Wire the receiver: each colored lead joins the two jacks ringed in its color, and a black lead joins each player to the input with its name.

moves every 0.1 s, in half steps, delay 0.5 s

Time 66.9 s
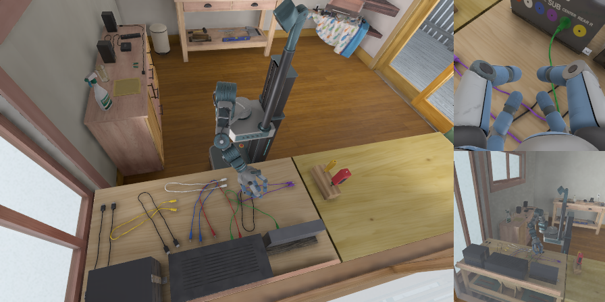C555 R555743356561565455421553470037t500472658i528500658m500528658r472500658e507656437

B532500504
B544500505
B548500506
B542500506
B530500504
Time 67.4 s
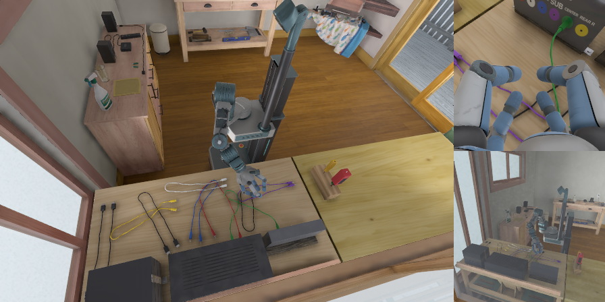C555 R554742356562565456421553469037t500472658i528500658m500528658r472500658e506656437

hold
hold
hold
hold
hold
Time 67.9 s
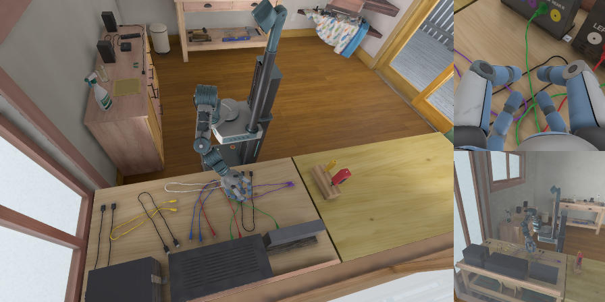C555 R533743350563565457422554468037t500472658i528500658m500528658r472500658e484656430

hold
R502500501
hold
hold
R489506512500490500500
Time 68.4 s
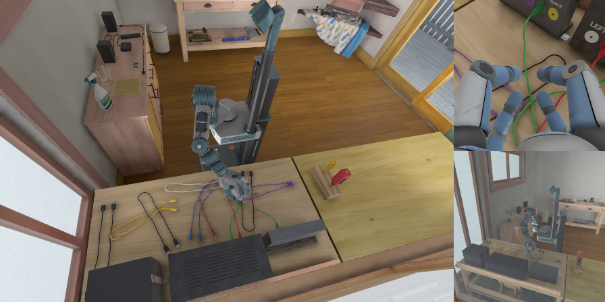C555 R534743350563565457422554468037t500472658i528500658m500528658r472500658e484656430

R476510525500480500500
R465512533500470500500
R461512541502464501500
R460512542502462501500
R460508542500462500500
R460508542500462500500
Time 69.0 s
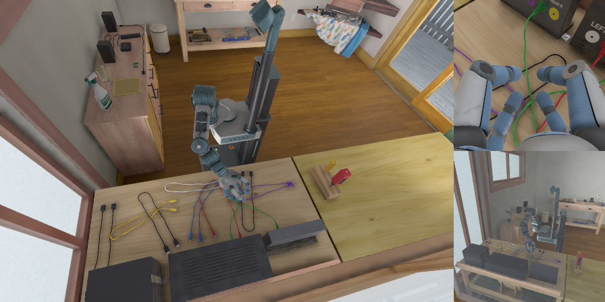C555 R533743351564565459423553466037t500472658i528500658m500528658r472500658e483657430

R460512545502462501500
R462522544502462501500
R463532542500462500500
R468536536500468500500
R475532526502476501500
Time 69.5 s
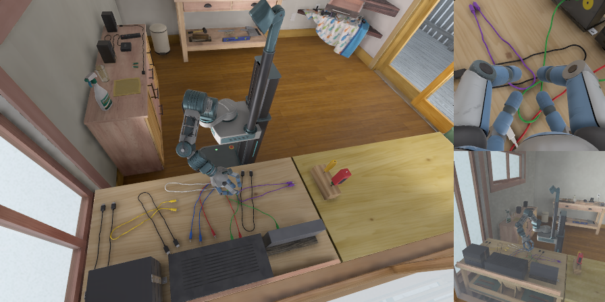C555 R523746363573566482438553442037t500472658i528500658m500528658r472500658e471664426

R488520516
hold
R500500500500500500500
hold
R500500500
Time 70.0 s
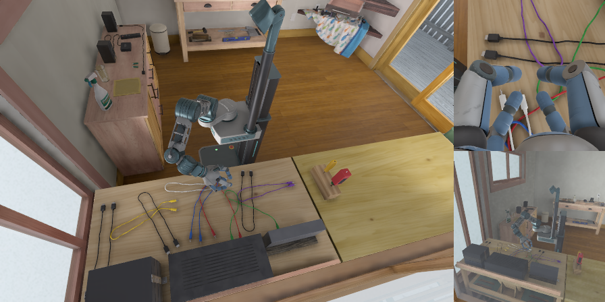C555 R513753374575567505458552426037t500472658i528500658m500528658r472500658e464673421

R500502500500496503500
R500506500498492509500
R501512498498488516500
R500516500497484520500
R500520500496480522500
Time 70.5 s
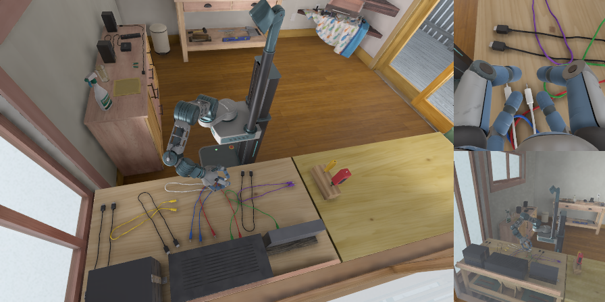C555 R512755375574567508461553425037t500472658i528500658m500528658r472500658e464673420

R501526498495480524500
R501528498495484519500
R500528500497492510500
R497522500
R499512502499500502500
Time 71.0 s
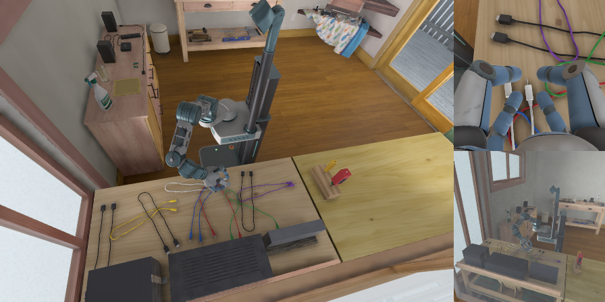C555 R512757375567574513462548421037t500472658i528500658m500528658r472500658e467673419

hold
hold
hold
R500500500503500492500
R498502499505500484500
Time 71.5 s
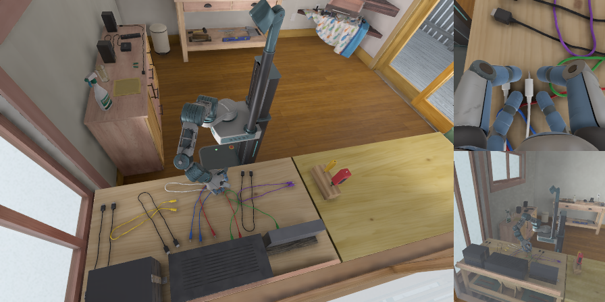C555 R512764375555582517466541415037t500472658i528500658m500528658r472500658e472673418

R497502498506498479500
R496502499506498482500t500507500i494500500m500494500r506500500
R500506500t500503499i498500499m500498499r501500499
R500506500501500496500t500505498i493500498m500493498r507500498
R502506501t500505498i492500497m500493498r507500498
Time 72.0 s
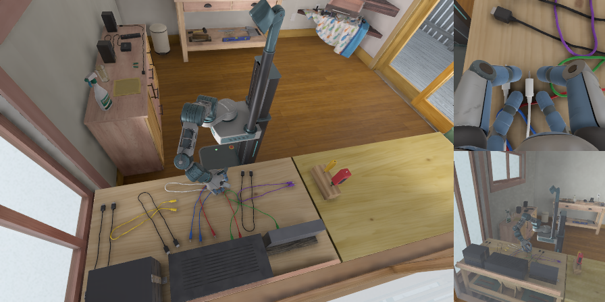C555 R512764375556581518466542415037t500472658i528500658m500528657r472500657e471674418

hold
R500504500m500496499
R500504500m500497499r503500499
Rt500501500i498500500m500497499r503500499
Rm500497499r503500499
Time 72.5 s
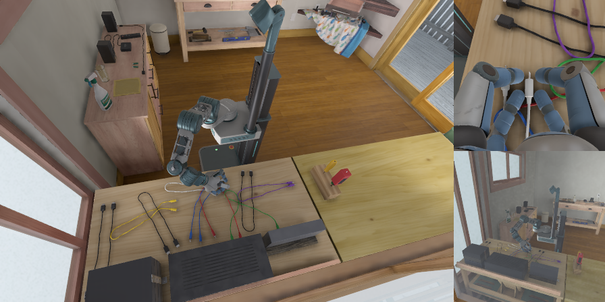C555 R511765375565573521472548417027t500477656i523500656m500523656r477500656e468681413

hold
Rt500501500m500497499r503500499
hold
Rm500496499r504500499
R500500500i499500500
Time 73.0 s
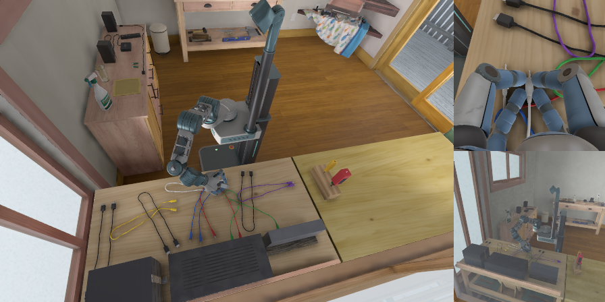C555 R512766375565573521473548417019t500481656i517500655m500519656r481500656e468681413

R499488504
R498474509t500501500
R496458515
R496450515
R497454513
R497466510
R500482507
R500494503
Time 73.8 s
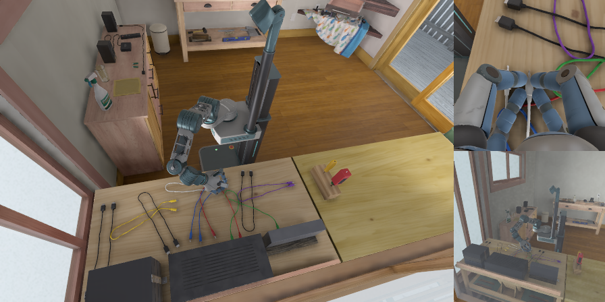C555 R511763376565573521472548417018t500482656i515500655m500519656r481500656e467679414

hold
hold
hold
hold
hold
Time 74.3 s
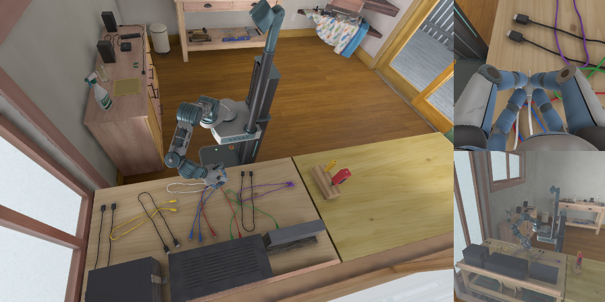C555 R511754379565573521472548417017t500483656i515500655m500519656r481500656e467673418

R519486492501510498500
R540474480501520498500
R559464472500530497500
R567460468501534496500
R570458468499538494500
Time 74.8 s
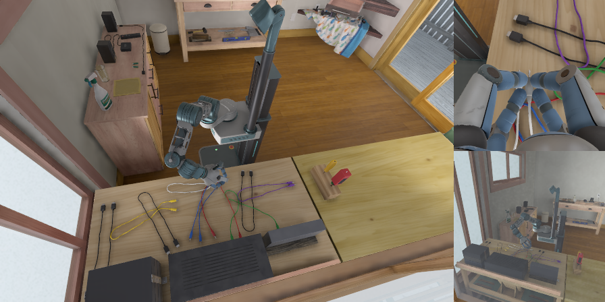C555 R511754379565573521472548417017t500483656i515500655m500519656r481500656e468673418

R572462465499538494500
R574470466499538494500
R574478466499538494500
R574484466498538496500
R573488467498538496500
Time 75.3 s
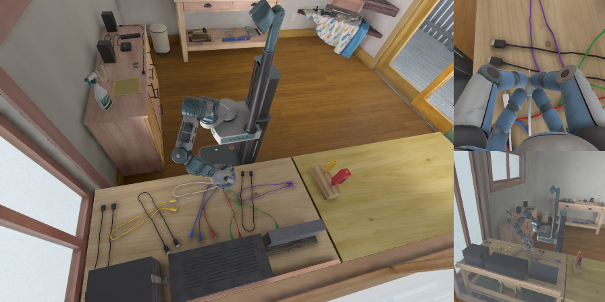C555 R523746372570571507456550425017t500483656i515500655m500519656r481500656e473667421

R574494466498538496500
R574498466498538496500
R575500467497540498500
R575500467497540498500e559488515
R577500465497538498500
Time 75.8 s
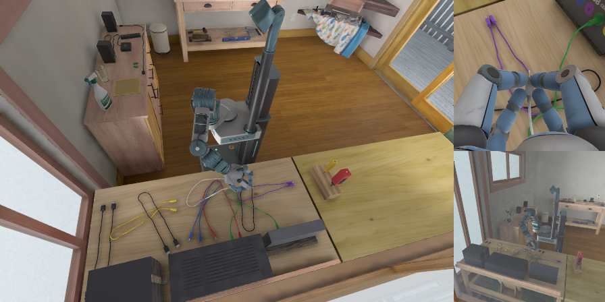C555 R545739361571568480434552446017t500483656i515500655m500519656r481500656e487656428

R575500464497538498500
R577504465497538498500
R578508467497540498500
R575512464496540499500
R578516464496540499500
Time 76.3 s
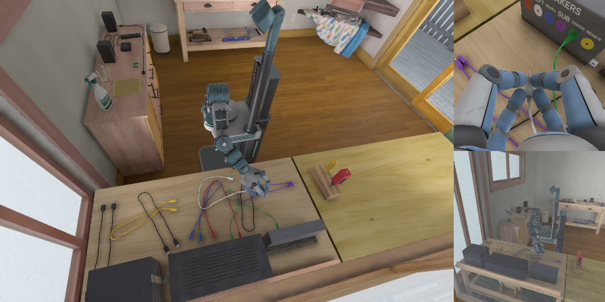C555 R564739352562565456422554470017t500483656i515500655m500519656r481500656e502653431

R578520464497540500500
R577526465497540500500
R577532465496540499500
R575534467496538499500
R565530471496532502500
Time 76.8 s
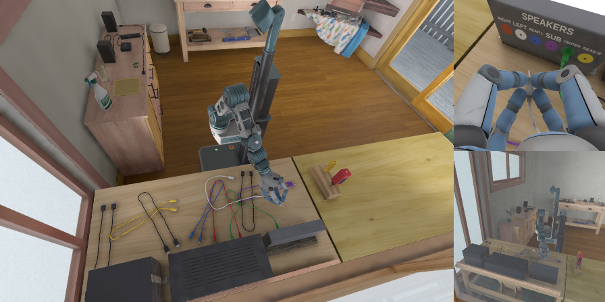C555 R581741343547563438417555493017t500483656i515500655m500519656r481500656e519653430

R547522478497526500500
R524514488497516500500
R506506495
hold
hold
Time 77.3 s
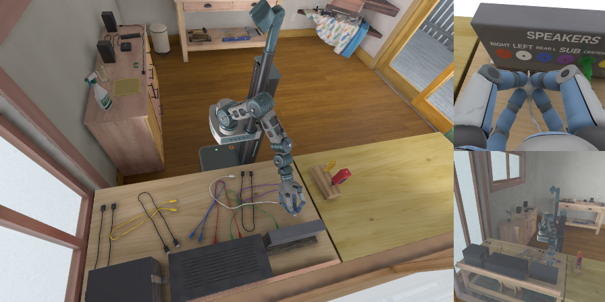C555 R602749333523561424420556521017t500483656i515500655m500519656r481500656e553663426

hold
hold
hold
hold
hold
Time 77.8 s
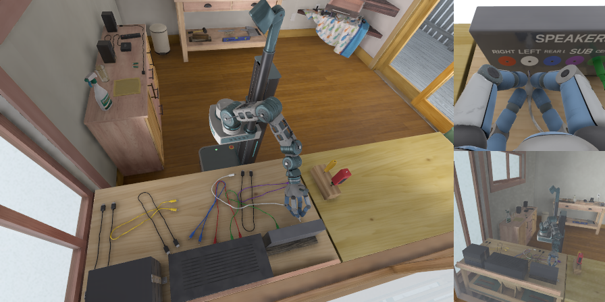C555 R604750331518560422422556526017t500483656i515500655m500519656r481500656e559667425

hold
hold
hold
hold
hold
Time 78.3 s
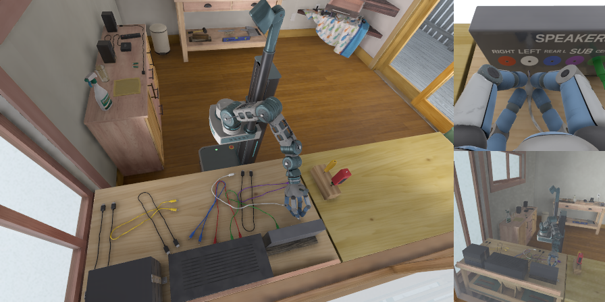C555 R604750331518560422422556526017t500483656i515500655m500519656r481500656e559667425

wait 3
R502498491507500500500
R503498480513502503500
R503498477515502504500
R505498481513502503500
R503496490509500502500
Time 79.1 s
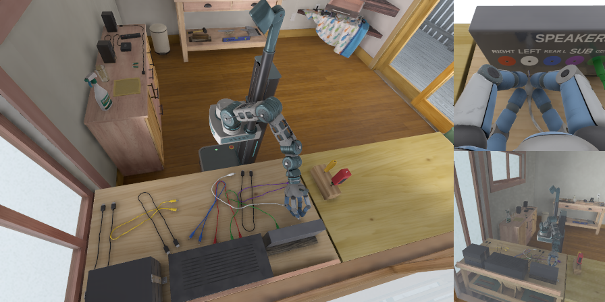C555 R604750331518560422422556526017t500483656i515500655m500519656r481500656e559667425

hold
hold
hold
hold
hold
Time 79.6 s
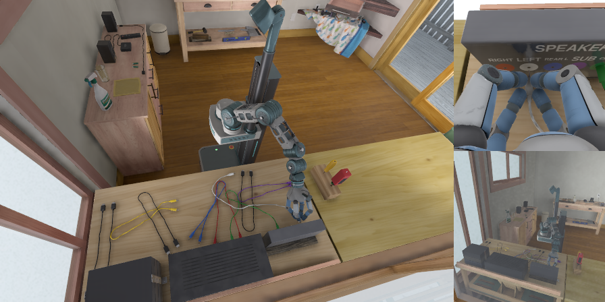C555 R605750327515569429421551533017t500483656i515500655m500519656r481500656e559669422

hold
hold
hold
R501500498
R501500496
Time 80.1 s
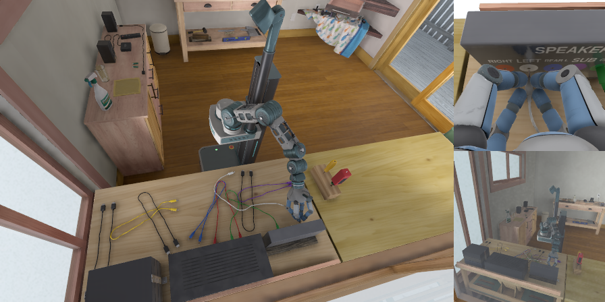C555 R605750327515569429421551533017t500483656i515500655m500519656r481500656e558669422

R502500494
R502498494
R502498494
R499500494
R501500496
